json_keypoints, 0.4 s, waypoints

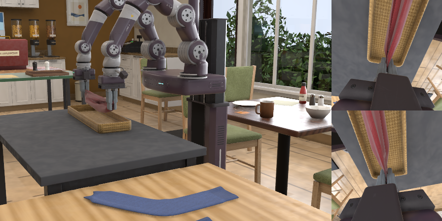R 421 -189 95, 0 0 -100, 100 0 0, 8. L 425 184 97, 1 1 -100, -100 0 -1, 8. Base. Camera 981 1674 372, -46 -87 -18, -88 47 0
{"right": {"points": [421.0, -189.6, 215.0, 406.9, -189.2, 95.0, 434.7, -189.2, 95.0]}, "left": {"points": [423.8, 183.3, 216.6, 411.0, 184.1, 96.4, 439.3, 184.2, 96.7]}, "base": [0.0, 0.0, 0.000]}

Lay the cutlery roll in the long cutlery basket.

{"right": {"points": [427.3, -187.2, 213.1, 412.9, -187.3, 93.2, 439.6, -187.4, 93.0]}, "left": {"points": [430.2, 186.5, 213.7, 418.1, 187.1, 93.7, 443.0, 187.1, 93.8]}, "base": [-0.9, -0.3, -0.001]}
